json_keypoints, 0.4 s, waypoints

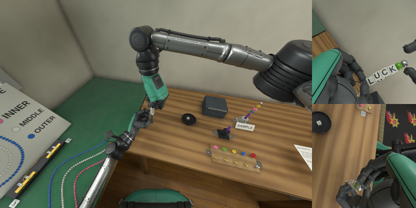R 450 16 986, 27 34 -90, -58 -69 -43, 23, tips 15 28 125, 24 67 125, 6 65 126, -10 40 66, -21 39 60. L 452 12 892, 26 -95 19, -97 -26 0, 0, tips 18 -37 106, 19 -56 108, 7 -44 67, -10 -42 59, -22 -41 54. Base. Head 0 38. Camera 147 0 1281, 69 0 -72, 0 -100 0
{"right": {"points": [417.4, -23.9, 1094.6, 462.4, 31.3, 995.6, 437.4, 1.6, 977.0], "thumb": [15.2, 28.0, 124.6], "index": [23.5, 66.9, 125.1], "middle": [6.5, 65.2, 125.6], "ring": [-9.7, 40.2, 65.7], "little": [-21.4, 39.2, 59.5]}, "left": {"points": [420.9, 126.1, 868.9, 441.9, 9.8, 891.9, 461.2, 15.0, 891.8], "thumb": [18.1, -37.0, 105.8], "index": [18.7, -55.8, 108.1], "middle": [6.7, -44.3, 66.7], "ring": [-10.0, -41.8, 59.0], "little": [-21.8, -40.6, 54.1]}, "base": [0.0, 0.0, 0.000], "head": [0.001, 0.663]}

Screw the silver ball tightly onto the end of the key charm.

{"right": {"points": [418.0, -25.8, 1086.6, 458.7, 24.4, 984.5, 442.3, 5.0, 972.3], "thumb": [15.3, 35.9, 124.5], "index": [23.5, 60.6, 125.1], "middle": [6.5, 55.8, 125.6], "ring": [-9.8, 40.5, 65.8], "little": [-21.2, 39.2, 59.9]}, "left": {"points": [420.9, 126.0, 868.9, 441.9, 9.7, 891.9, 461.2, 14.9, 891.8], "thumb": [17.8, -39.7, 104.4], "index": [18.9, -52.9, 106.7], "middle": [6.6, -44.4, 65.4], "ring": [-10.0, -41.8, 58.7], "little": [-21.5, -40.6, 54.2]}, "base": [0.1, 0.3, 0.000]}
